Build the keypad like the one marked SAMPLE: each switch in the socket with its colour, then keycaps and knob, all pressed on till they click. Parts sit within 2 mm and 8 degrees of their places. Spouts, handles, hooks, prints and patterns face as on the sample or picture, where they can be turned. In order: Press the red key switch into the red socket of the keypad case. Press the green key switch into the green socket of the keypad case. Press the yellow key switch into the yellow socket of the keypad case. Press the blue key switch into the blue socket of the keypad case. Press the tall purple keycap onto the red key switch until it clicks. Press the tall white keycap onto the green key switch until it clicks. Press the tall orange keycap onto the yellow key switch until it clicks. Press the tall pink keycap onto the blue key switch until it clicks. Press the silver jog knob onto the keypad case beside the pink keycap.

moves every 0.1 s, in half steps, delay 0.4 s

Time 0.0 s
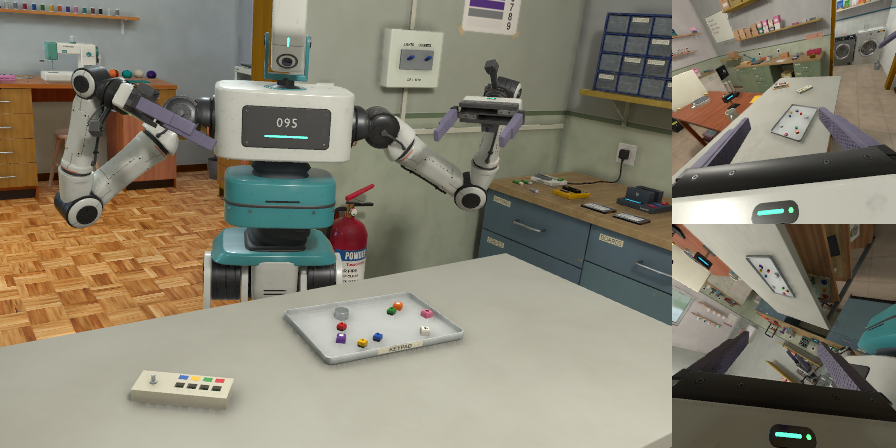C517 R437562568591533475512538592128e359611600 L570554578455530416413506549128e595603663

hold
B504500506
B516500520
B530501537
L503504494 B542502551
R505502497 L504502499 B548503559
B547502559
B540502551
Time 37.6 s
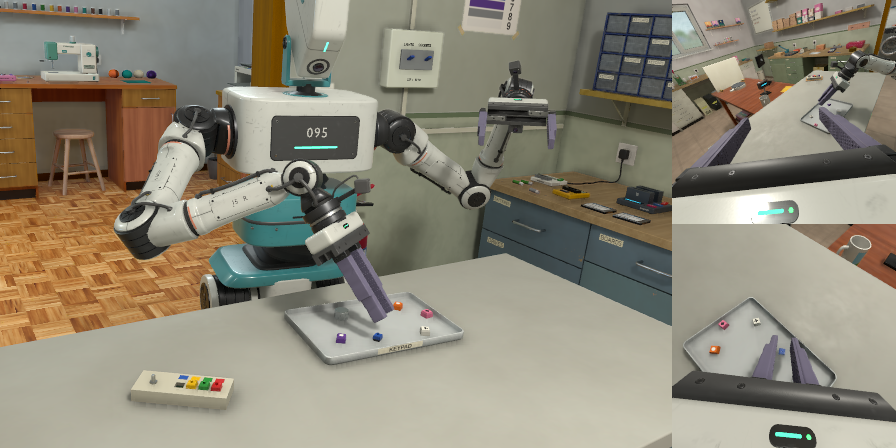C517 R527618494557578474458500409024e420595519 L595554578478530407403506525128e597603667

R500530500
R500532500
R500524500
R500516500
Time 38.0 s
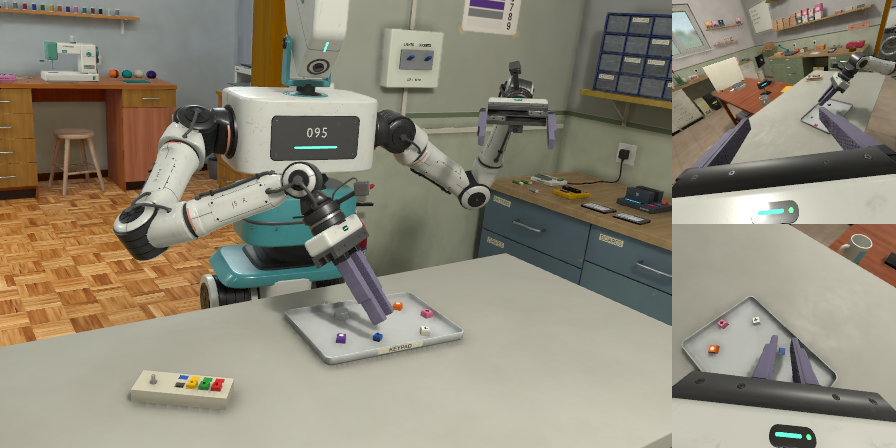C517 R527618494557578474458500409024e420595519 L595554578478530407403506525128e597603667

R500508500
R500504500
hold
R500500500500500500476
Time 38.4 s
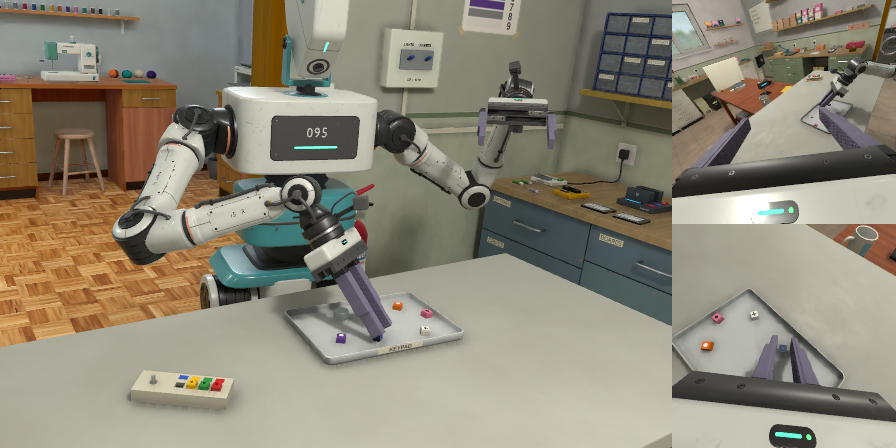C517 R527625494557578474458500409024e419598520 L595554578478530407403506525128e597603667

hold
hold
hold
hold
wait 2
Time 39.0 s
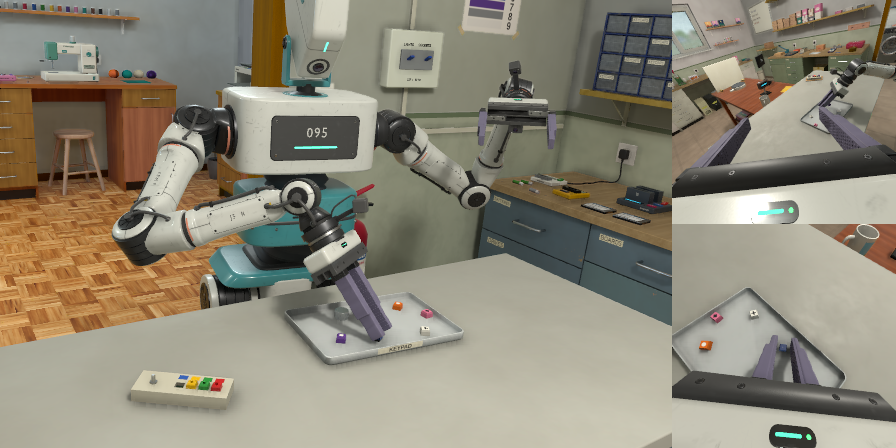C517 R527625494557578474458500409024e419599520 L595554578478530407403506525128e597603667

hold
R498478499
R496456499
R484448490500496500500
R470452478500492500500e477466487
R450462463500490500500
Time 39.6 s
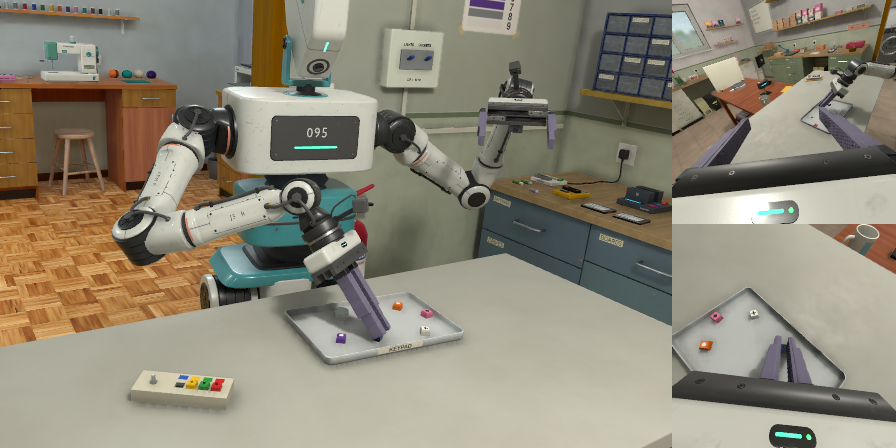C517 R527625494557578474458500409011e419598520 L595554578478530407403506525128e597603667

R433474455500488500500
R424486447500488500500
R417494442500490500500
R415498442500490500500
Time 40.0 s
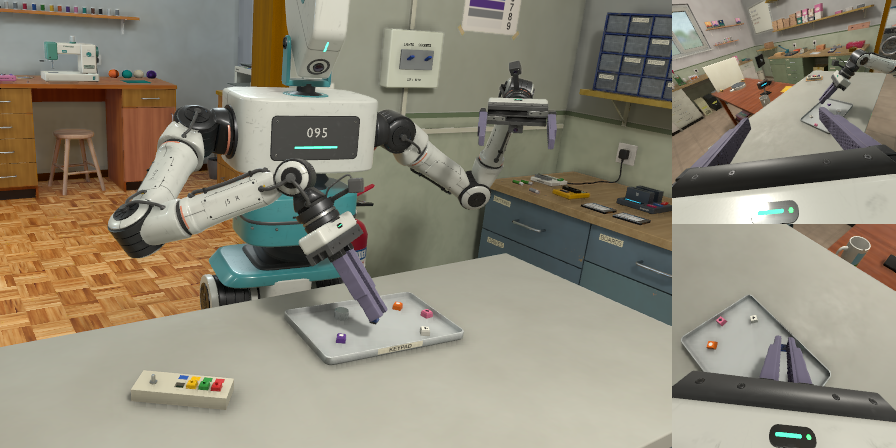C517 R522614491558578476461500408011e414592518 L595554578478530407403506525128e597603667

R415500442500490500500
R417500442499490502500
R417500442499488502500
R416500440499488502500
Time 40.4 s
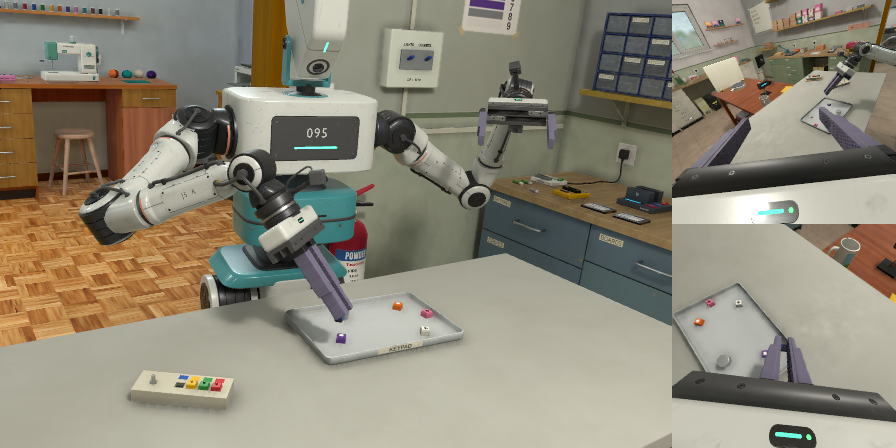C517 R505611479560578481469500405011e400589521 L595554578478530407403506525128e597603667

R416502440500490500500
R417502442500490500500
R417502442499490502500
R422506446499490502500
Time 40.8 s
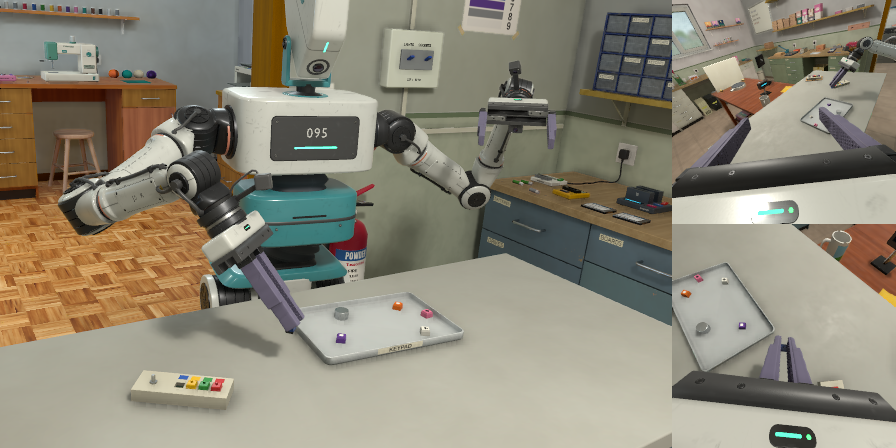C517 R487611466561578486478500402011e393586523 L595554578478530407403506525128e597603667

R432510452497490501500
R444512461497490501500
R456514469499490502500
R471514479
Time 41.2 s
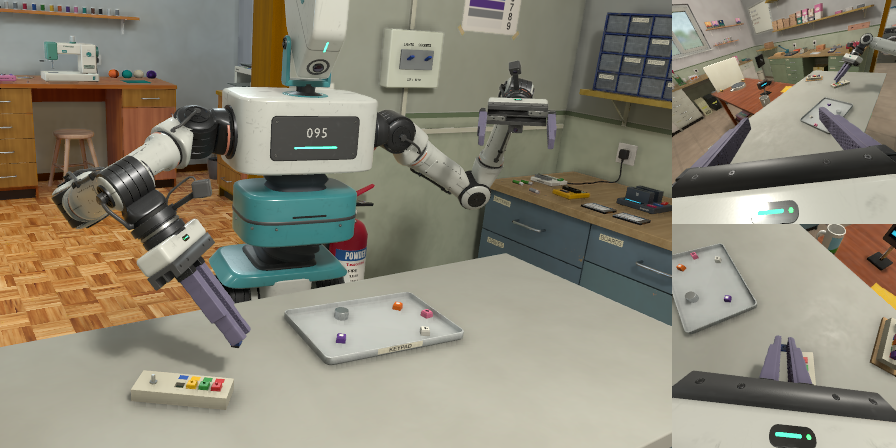C517 R468611453562578492486501401011e393583522 L595554578478530407403506525128e597603667

R483514488500496500500
R491514495
R498510499
R500506500
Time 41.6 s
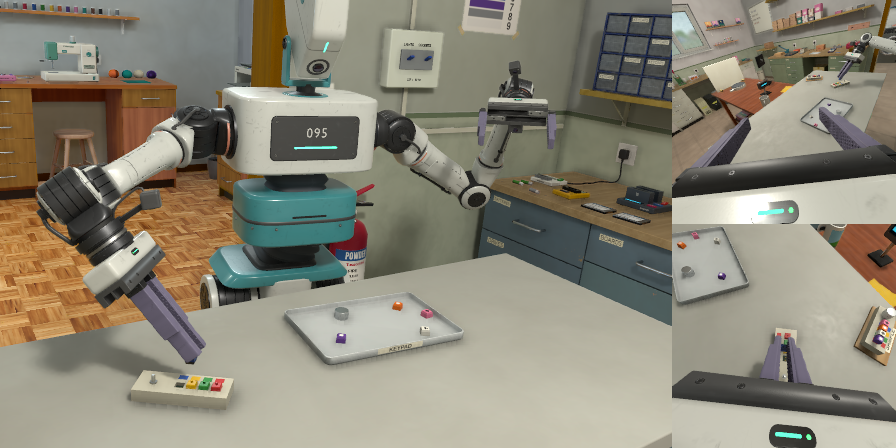C517 R458614446563578496493500400011e397580519 L595554578478530407403506525128e597603667

hold
hold
hold
R502510501
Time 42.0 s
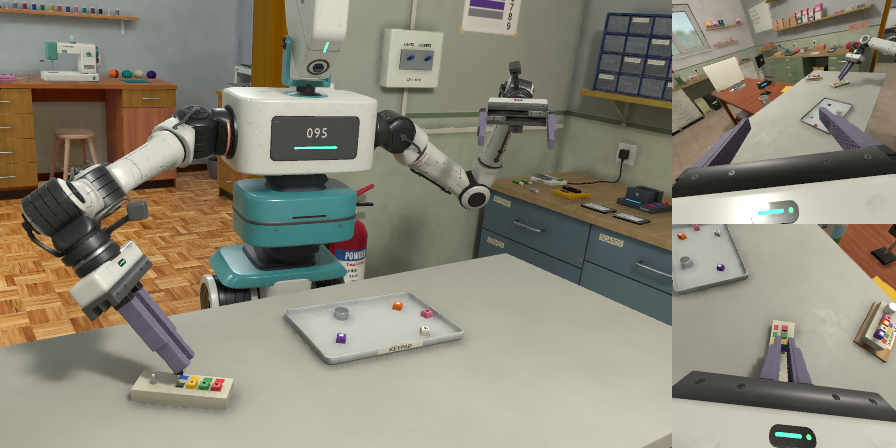C517 R455617445563578497495500400011e398580519 L595554578478530407403506525128e597603667

R502518501497502501500
R500520500
R498516499500500500500
R500514500
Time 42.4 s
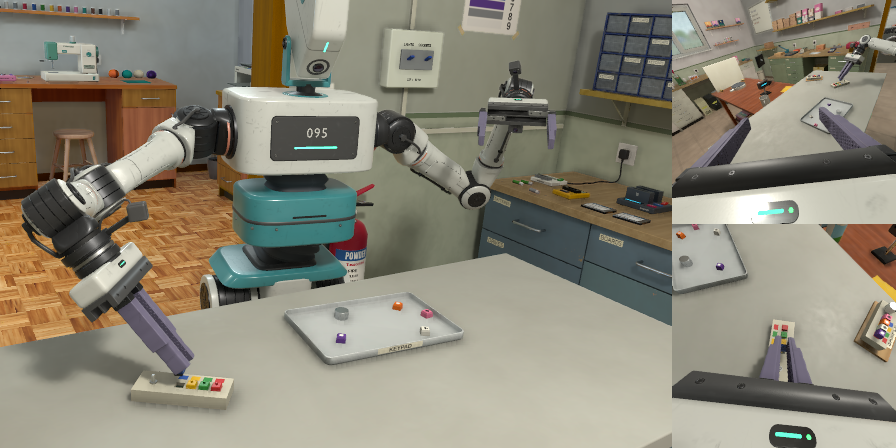C517 R455618445563578497495500400011e398581519 L595554578478530407403506525128e597603667

R500516500
R497524501501500503500
R495534502504500506500
R492550504505500508500
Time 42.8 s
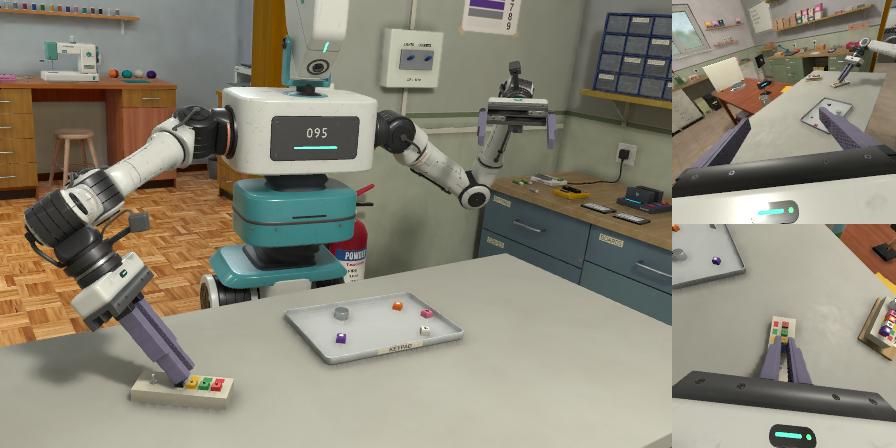C517 R455621445563578496494500400011e398582519 L595554578478530407403506525128e597603667

R490564503507500511500
R492562504
hold
R492562504509500512500
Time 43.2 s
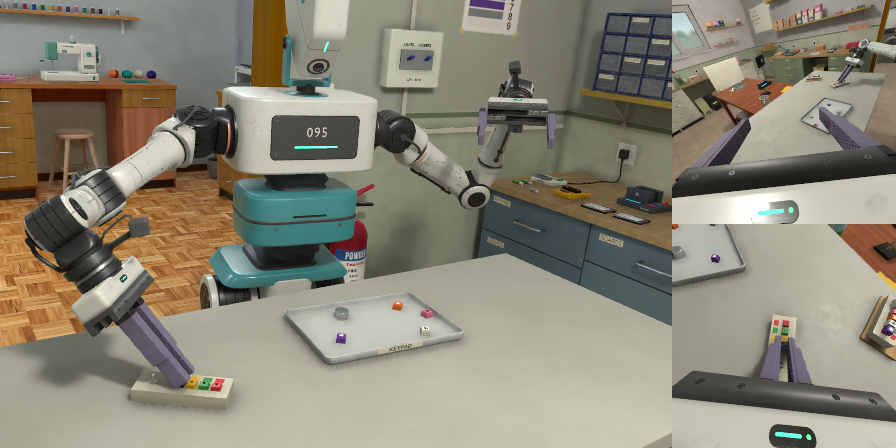C517 R455623445562578496494500400012e398583519 L595554579478530407403506525128e597603667

hold
hold
R493548502504500508512
R496532501502500505500e492504504
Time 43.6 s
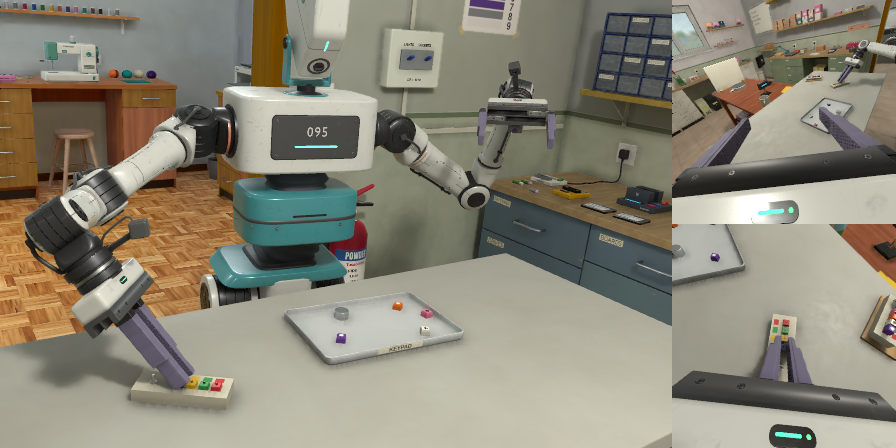C517 R455623445563578496495500400012e399583519 L595554579478530407403506525128e597603667

R498516499501500503500
R501504498500500500500
R502500501
hold
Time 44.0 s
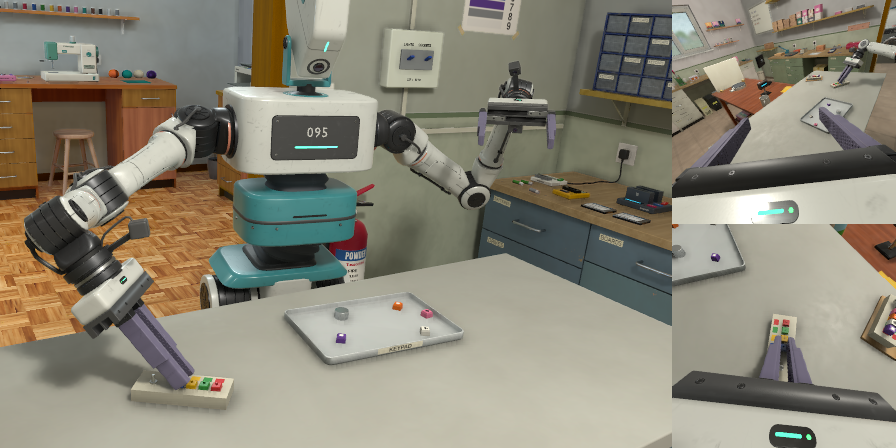C517 R455623445563578496495500400012e399583519 L595554579478530407403506525128e597603667

hold
hold
hold
hold
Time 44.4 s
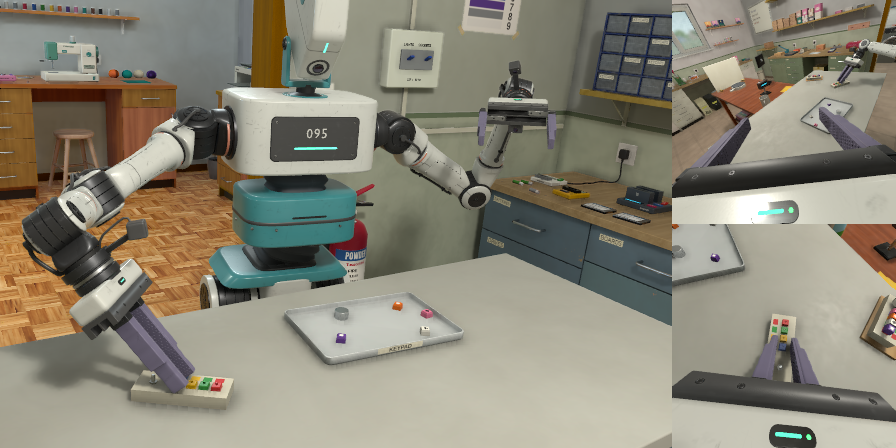C517 R455623444563578496495500400024e398583519 L595554578478530407403506525128e597603667

R500480500500502500503
R504462501
R515456512
R530458524
R545468540
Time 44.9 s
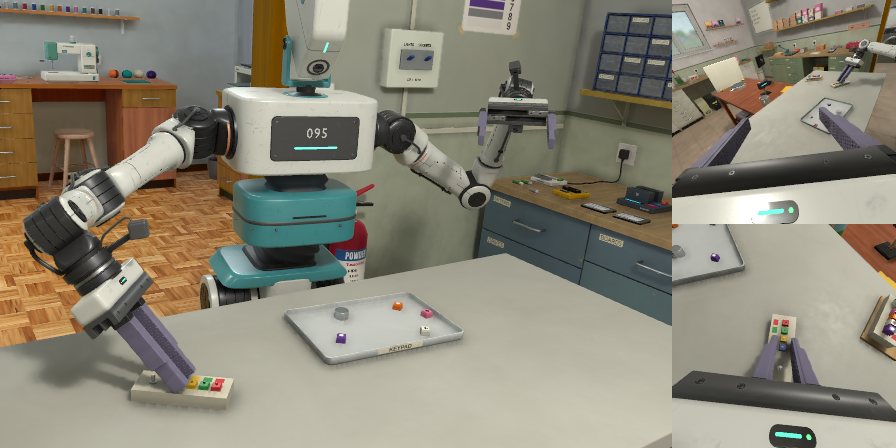C517 R455623444563578496495500400024e398582519 L595554578478530407403506525128e597603667

R558480551
R568488559501500503500
R576494561e493510508
R579498565500502500500
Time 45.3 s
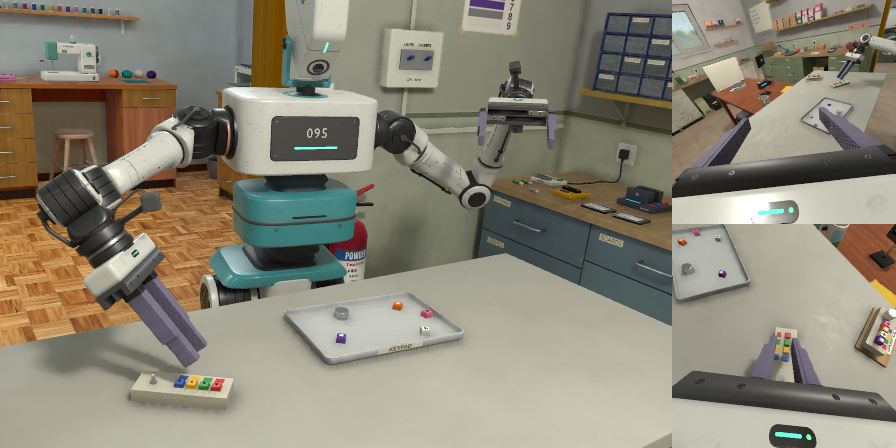C517 R461613449563578496494499400027e395581520 L595554578478530407403506525128e597603667

R576500566
R576502566
R577500564503500499500
R577502564
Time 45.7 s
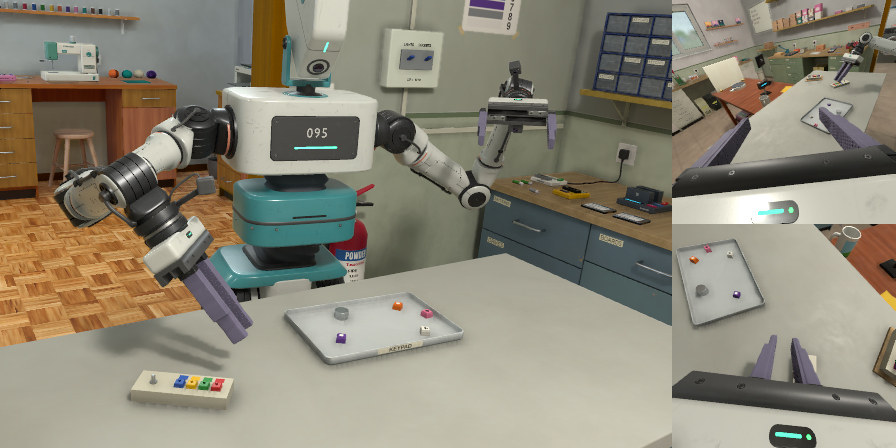C517 R475611461561579495493499400027e394583522 L595554578478530407403506525128e597603667

R575504563
R570508559500500500500
R564510553
R551514542500500500500
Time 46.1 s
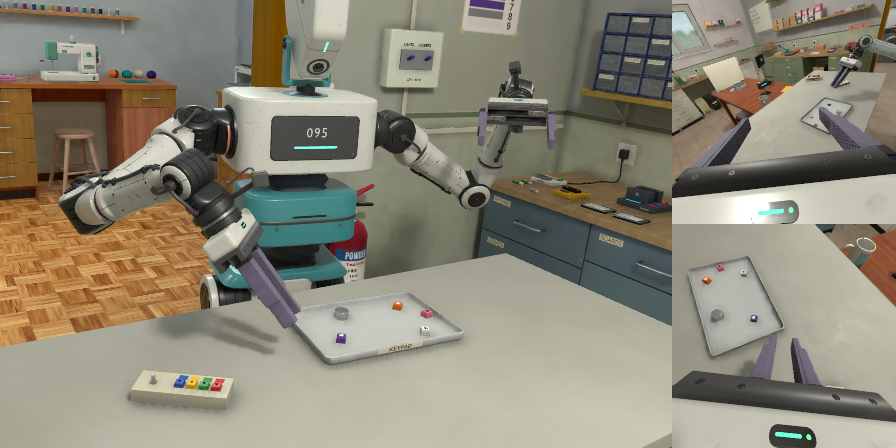C517 R492611475561579495492500400027e396587522 L595554578478530407403506525128e597603667

R539518533502502501500
R526520522
R516520514
R506516506
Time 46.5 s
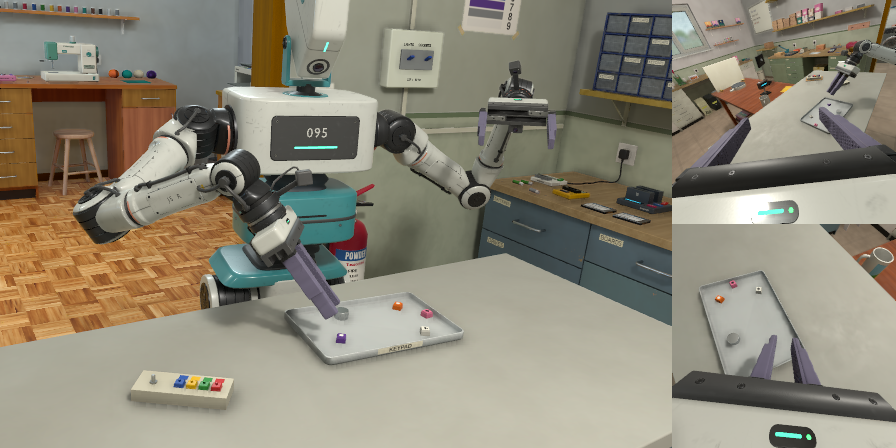C517 R507613487561579494491500400027e402590520 L595554578478530407403506525128e597603667

R502512501
R500508500
hold
hold
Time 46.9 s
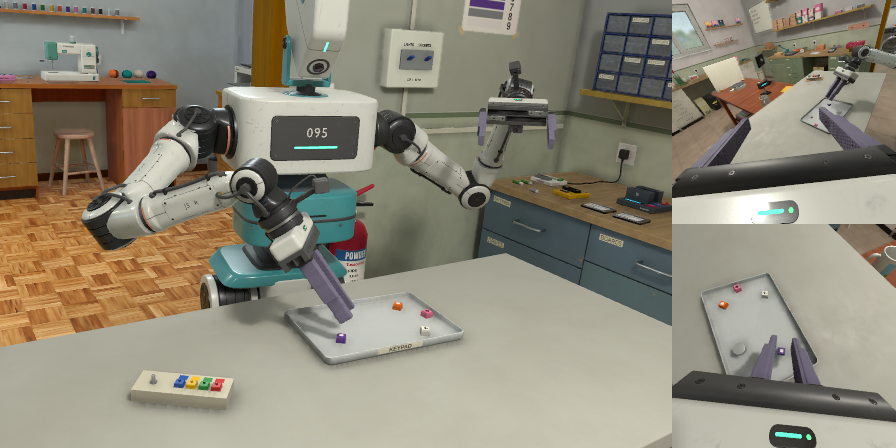C517 R512617492561579494490500400027e406592520 L595554578478530407403506525128e597603667

hold
R499516497
R499532497500498500500
R498536499e492506505
R498528499
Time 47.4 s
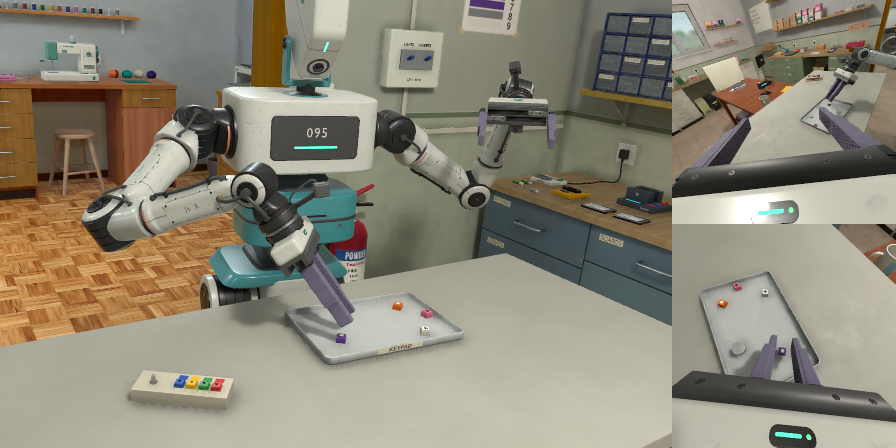C517 R512618492561579494491500400027e406593521 L595554578478530407403506525128e597603667

R500516500
R502512501
hold
R500502500
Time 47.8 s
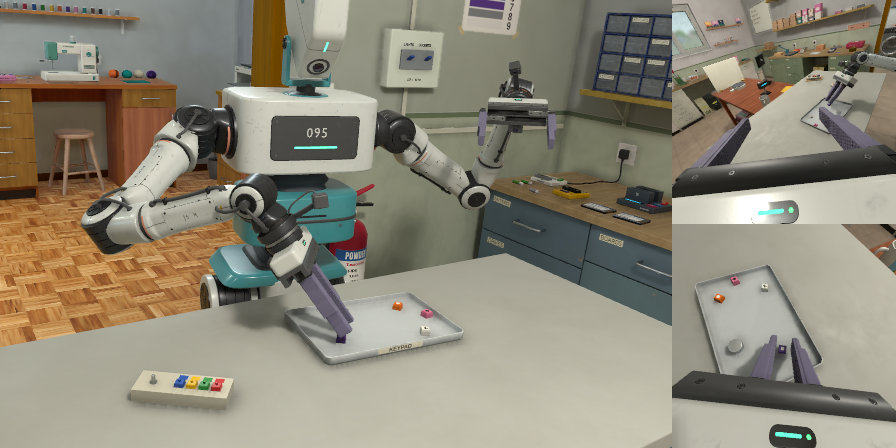C517 R512624492561579495491500400027e404595522 L595554578478530407403506525128e597603667

R500500500500500500473
hold
hold
hold
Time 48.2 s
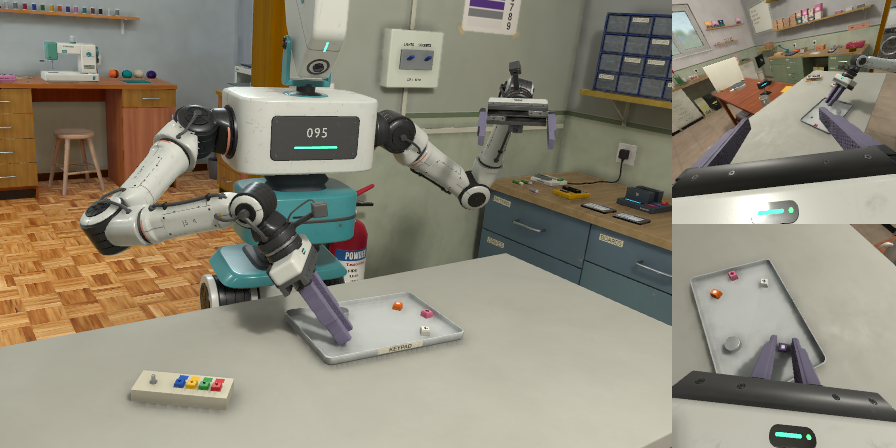C517 R512626492561579495491500400027e404595522 L595554578478530407403506525128e597603667

hold
hold
R498476499
R497452497
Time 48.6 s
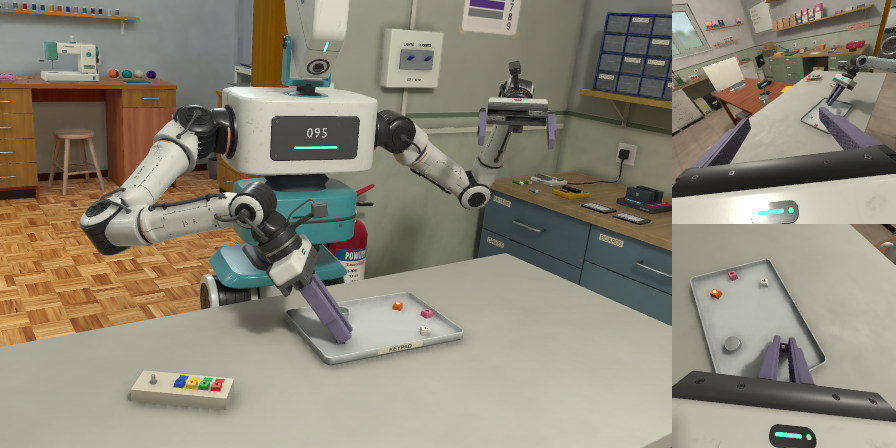C517 R512626492561579495491500400015e404595522 L595554578478530407403506525128e597603667

R486444486
R474448472
R459458453500498500500
R446472442
R437484433
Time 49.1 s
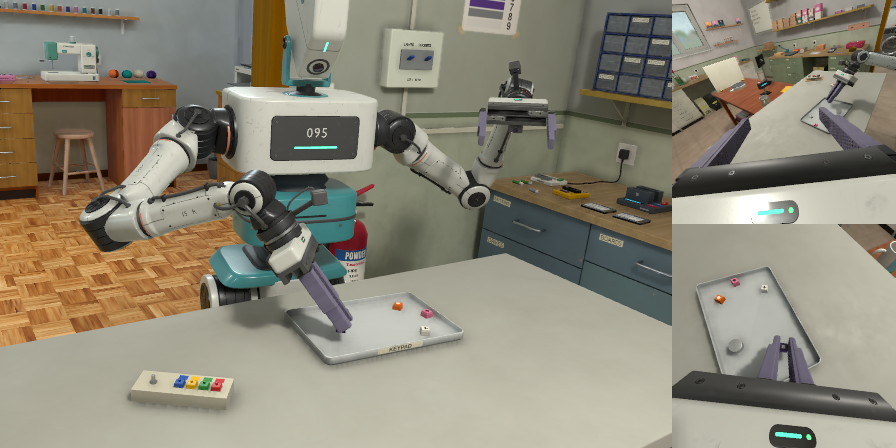C517 R511620491561579495491500400015e405593521 L595554578478530407403506525128e597603667

R434492425
R431498422499498502500
R430500424
R430502424
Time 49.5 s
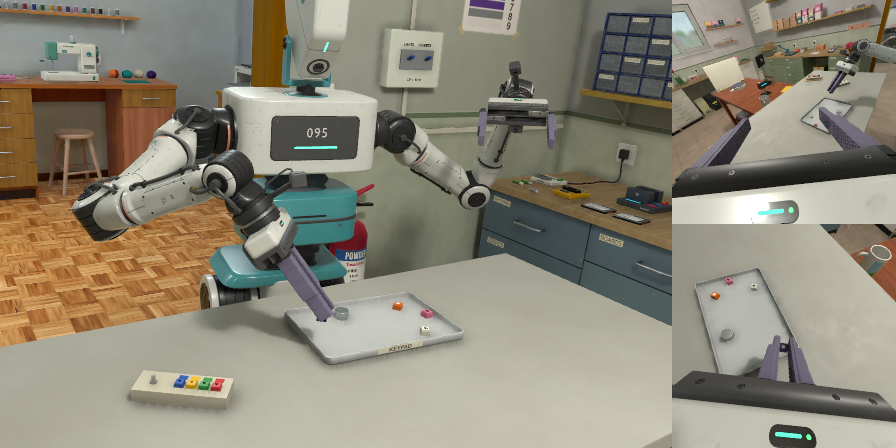C517 R501612480561579496493500400015e402588520 L595554578478530407403506525128e597603667

R431504426498500499500
R438506431
R444508437
R454512449499498502500
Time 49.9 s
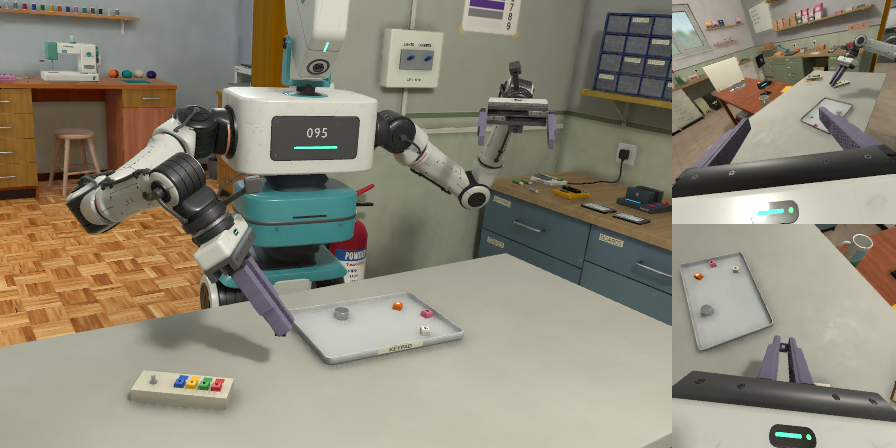C517 R486611464561579497494501400015e400585519 L595554578478530407403506525128e597603667

R466514460
R478514473
R486514484
R492514493
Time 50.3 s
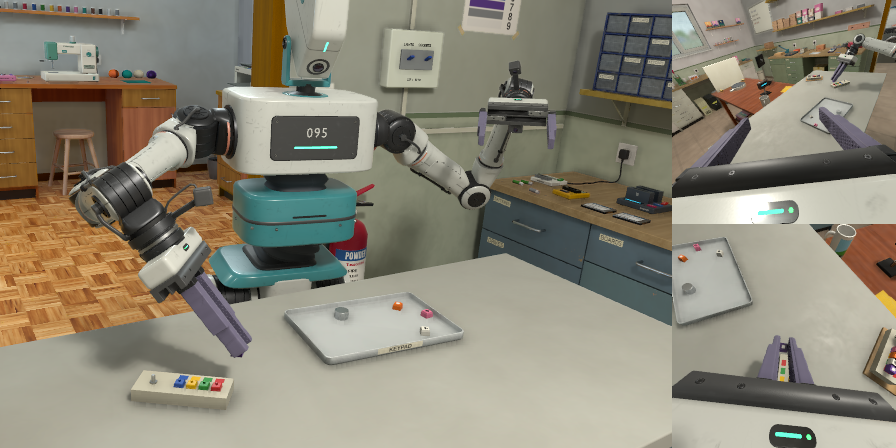C517 R472613448561579498495501400015e403580517 L595554578478530407403506525128e597603667

R497510497
hold
R500502500
hold
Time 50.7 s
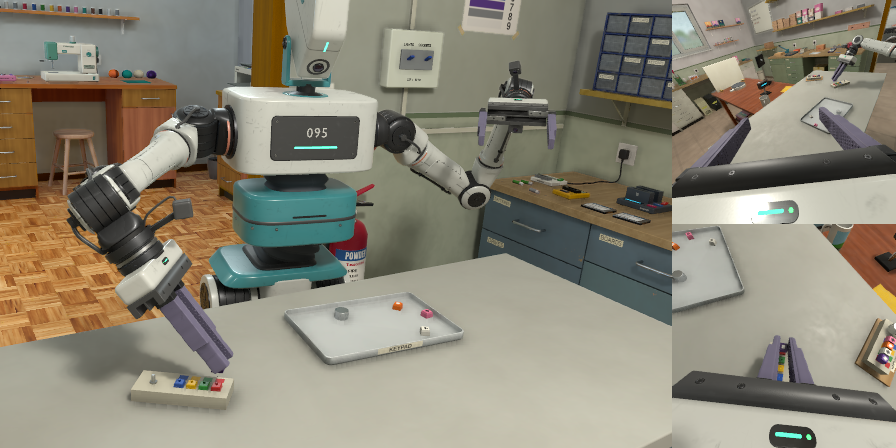C517 R468616444561579497495500400015e406579516 L595554578478530407403506525128e597603667

R500500500
hold
R500508500
R500516500503500499500
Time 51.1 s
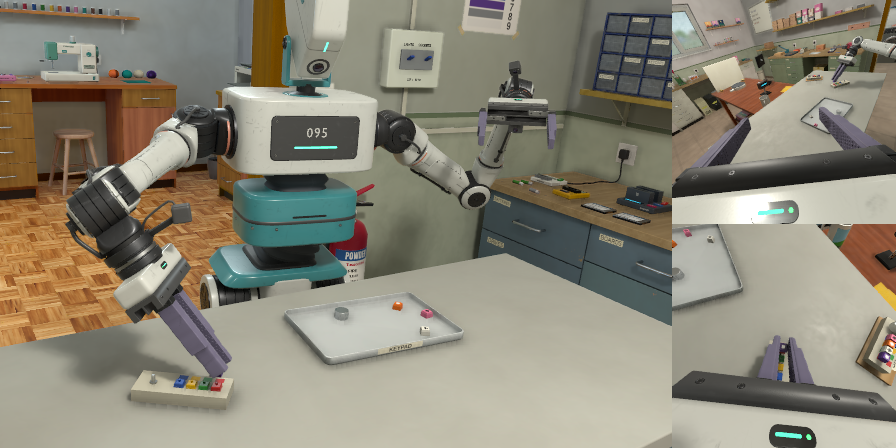C517 R468617444561579497495500400015e406580516 L595554578478530407403506525128e597603667

R500518500
R500514500
R500514500
R499518502
R497532503502500505500
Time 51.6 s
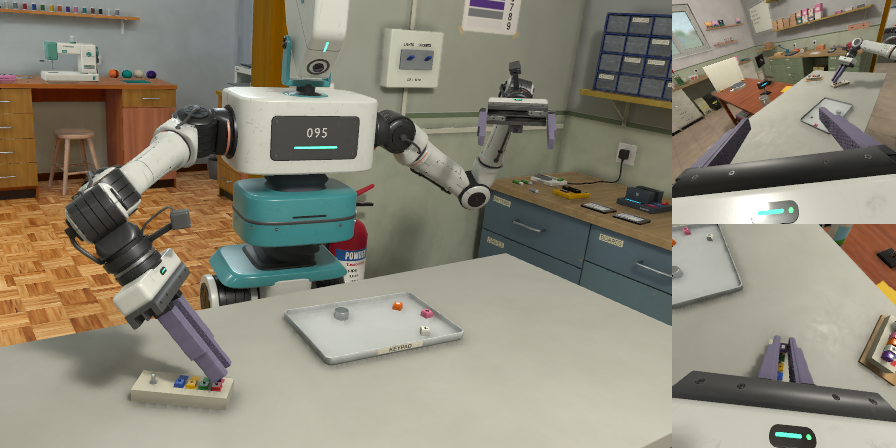C517 R468619444561579498495501400015e406580516 L595554578478530407403506525128e597603667

R492548504505500510500
R492552504
hold
R492538504
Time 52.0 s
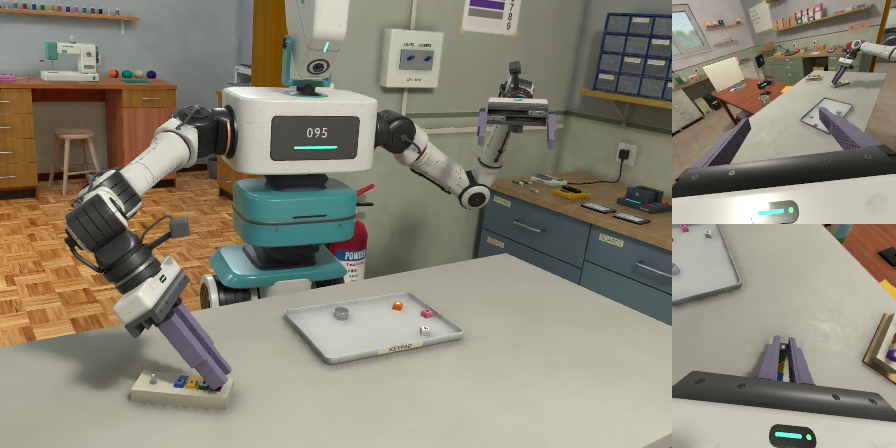C517 R468621444562579498495501400015e406582516 L595554578478530407403506525128e597603667

hold
R492536504506500506511
R495528502505500504500
R497518501503500503500
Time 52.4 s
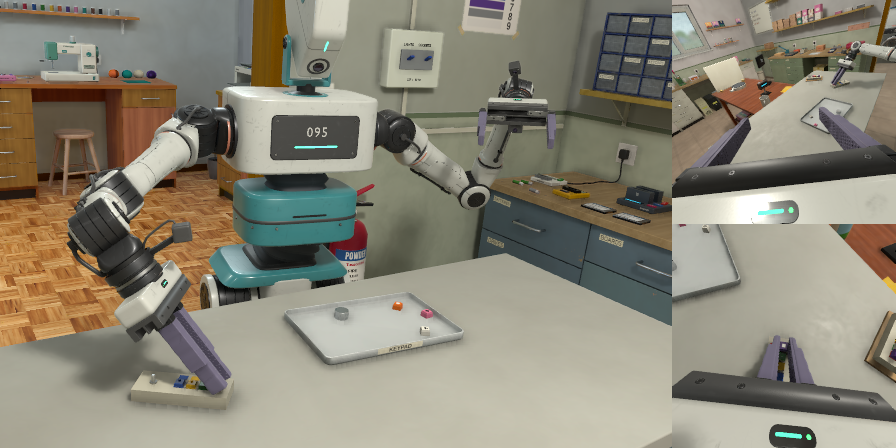C517 R468623444561580498495501400015e407582516 L595554579478530407403506525128e597603667

R498510499502500501500
R499502496500502500500
R501500496500502500500
hold
hold
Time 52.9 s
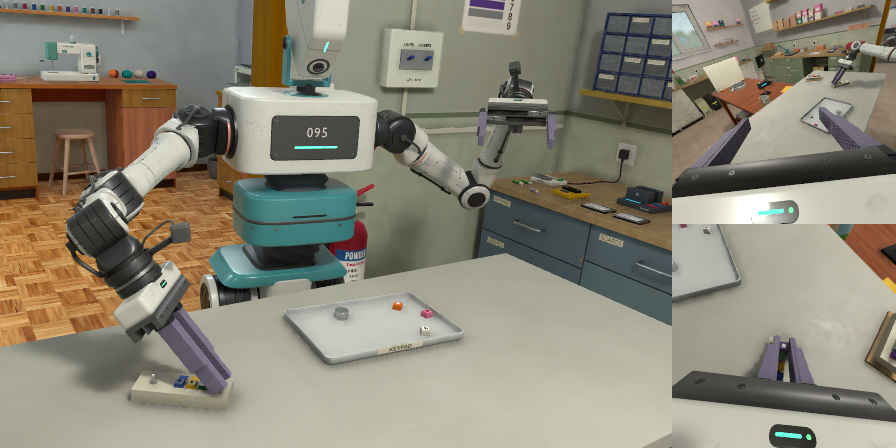C517 R468623444561579498496501400024e407582516 L595554578478530407403506525128e597603667

R500486500
R500472500e494482498
R499472502
R499482502
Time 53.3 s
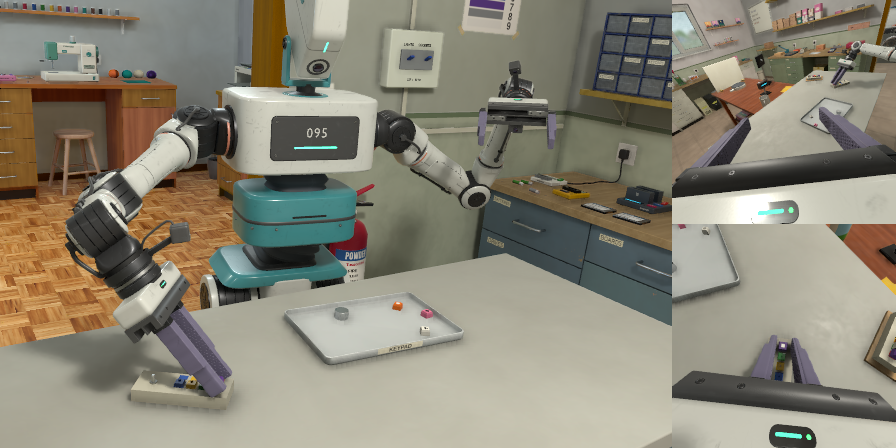C517 R468623444561579498495501400026e406582516 L595554578478530407403506525128e597603667

R500490500
hold
hold
R500502500500500500474
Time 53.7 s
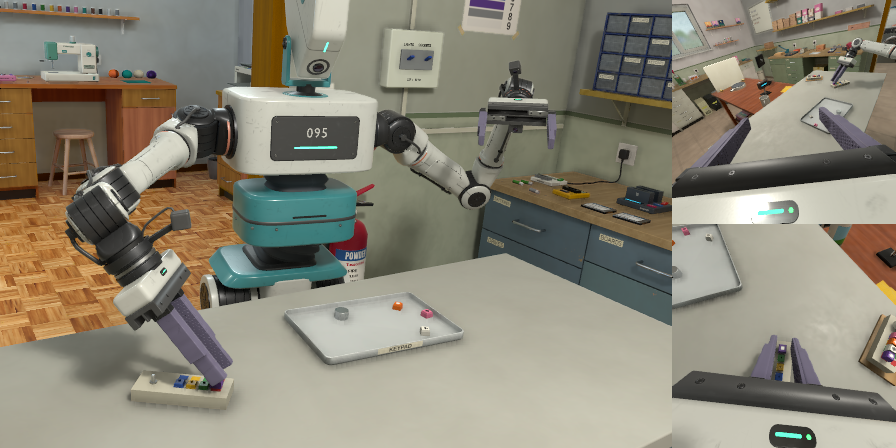C517 R468618444561579498495501400026e406580516 L595554578478530407403506525128e597603667

hold
hold
hold
hold
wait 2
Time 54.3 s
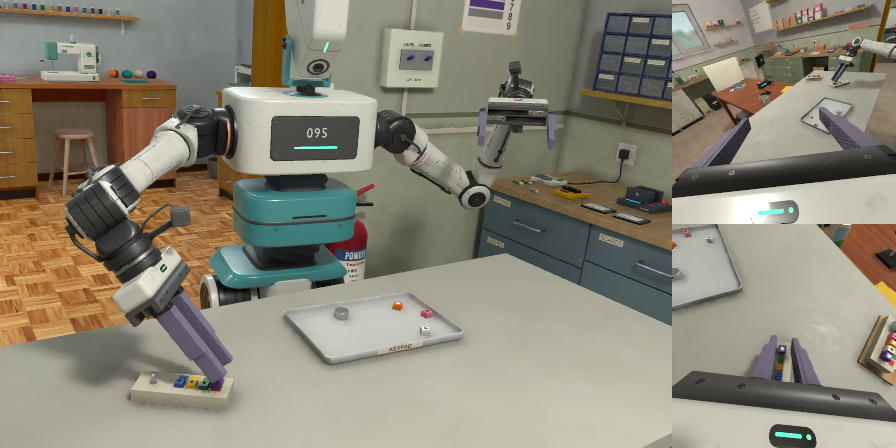C517 R468617444561579498495501400023e406579516 L595554578478530407403506525128e597603667

hold
R500506500
R499514502
R497526503501500503500
R495534502504500506500
R493550502505500508500
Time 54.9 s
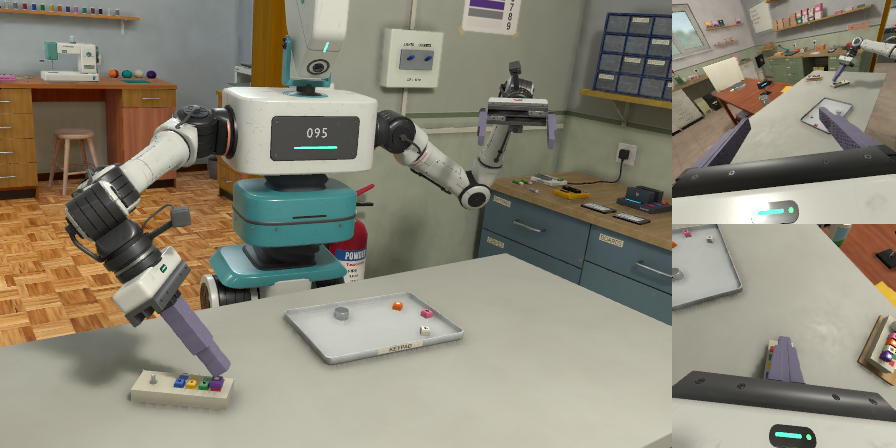C517 R468618444561579498495501400000e406579516 L595554578478530407403506525128e597603667

R490564503507500511500
R490566503
R490562503
R493544502505500508500
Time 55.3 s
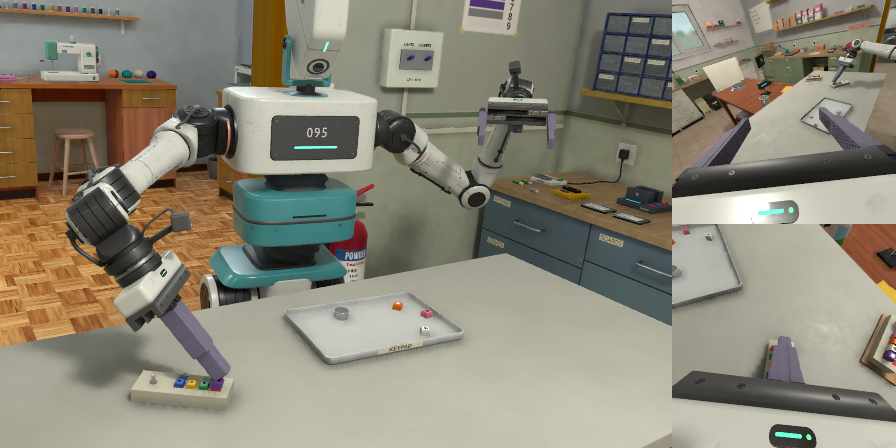C517 R468619444561579498495501400000e406580516 L595554579478530407403506525128e597603667

R496522501503500503500
R498504499502500501500
R500492500500500500500
R502488501
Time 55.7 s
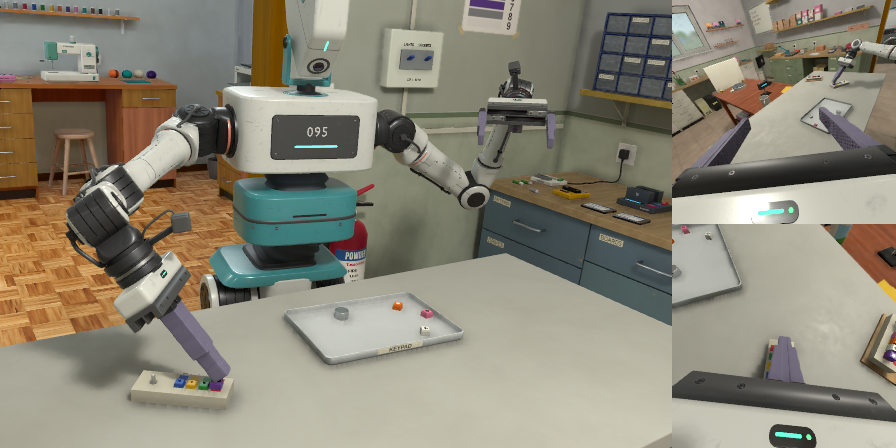C517 R468620444561579498495501400000e407580516 L595554579478530407403506525128e597603667

hold
hold
hold
R501482498500500500526
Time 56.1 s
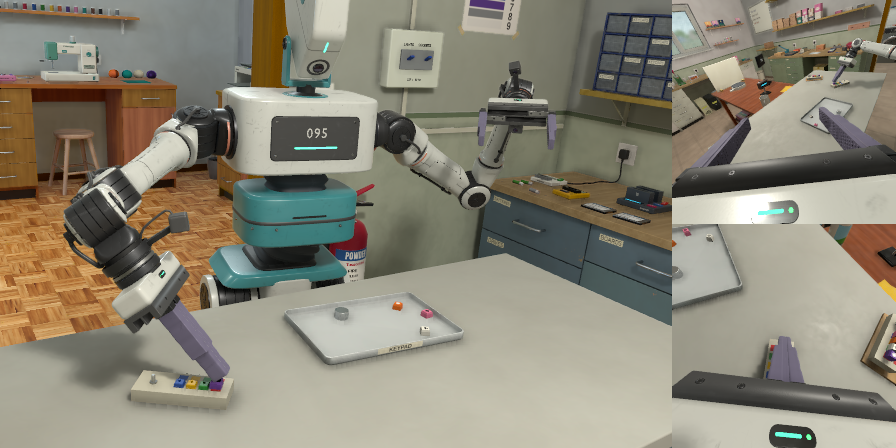C517 R468619444562579498495502400000e406580516 L595554578478530407403506525128e597603667

R504464501
R517456512
R530458524
R548466537498498499500
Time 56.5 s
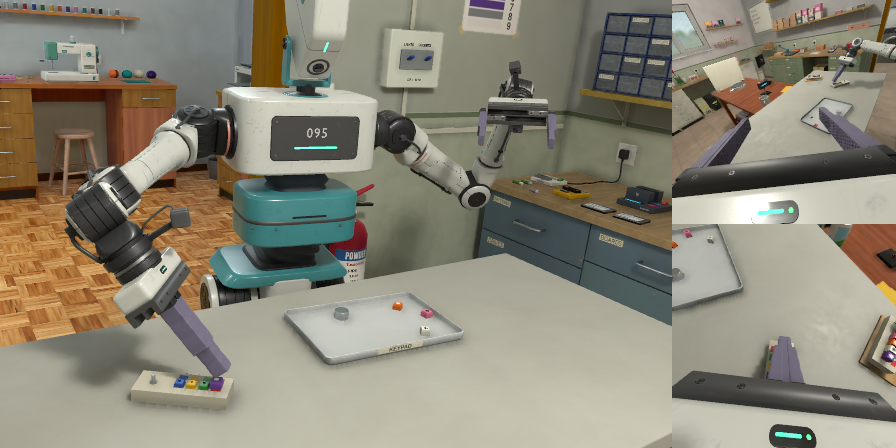C517 R468618444561579498495502400000e406580516 L595554578478530407403506525128e597603667

R565478549e492510504
R577490558501498498500e496514505
R582496562
R584498562501498498500
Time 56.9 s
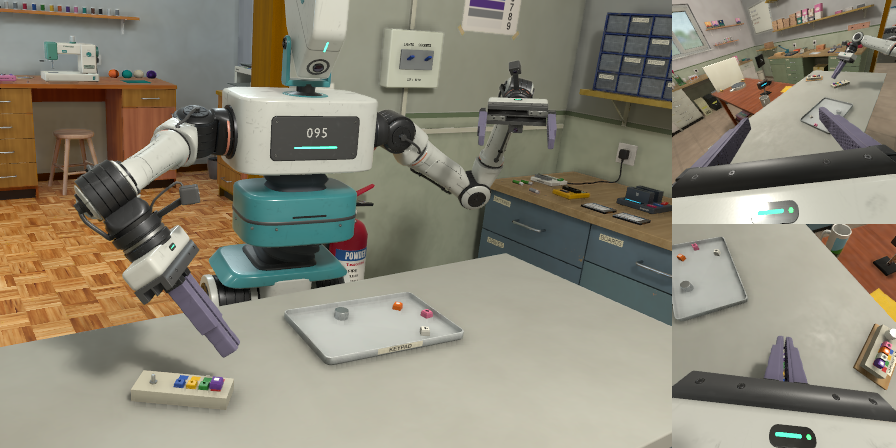C517 R472609446561579498495501400015e406578516 L595554578478530407403506525128e597603667

R584500562
R584500562501498498500
R584500562
R584500562501498498500
